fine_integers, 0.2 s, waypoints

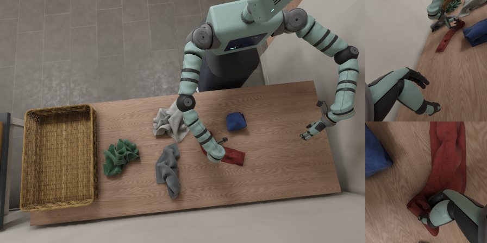R 506 -269 32, -87 -15 -47, 47 9 -88, 1, tips 13 34 104, 18 47 104, 4 47 105. L 608 226 151, 0 0 -100, -64 77 0, 46, tips 13 -10 105, 18 -69 106, 3 -69 106. Base. Camera 620 -420 1186, -19 3 -98, 22 98 -1
50627,-26916,3190,-14409,-17184,10204,125,1328,3351,10356,1795,4723,10430,377,4749,10450,60824,22617,15057,-10714,29531,-2,4563,1278,-1038,10468,1787,-6853,10560,339,-6868,10553,0,0,0

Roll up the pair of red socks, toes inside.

50927,-26936,3128,-14395,-17200,10280,0,1426,4148,10058,1732,4350,10329,384,4595,10399,60857,22624,15033,-10714,29535,-4,4583,1264,-998,10421,1784,-6872,10561,342,-6877,10550,0,1,0
